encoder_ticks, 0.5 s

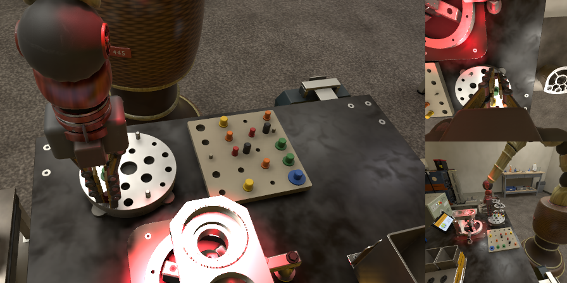R joints -10 28 34 80 0 37 -10, 635 106 57, 0 0 -100, 35 -94 1, 7. Torso joints 143. Base. Camera 920 265 547, -65 0 -76, -10 99 8
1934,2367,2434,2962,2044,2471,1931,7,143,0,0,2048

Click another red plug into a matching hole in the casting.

1935,2369,2433,2960,2045,2474,1929,22,143,0,0,2048
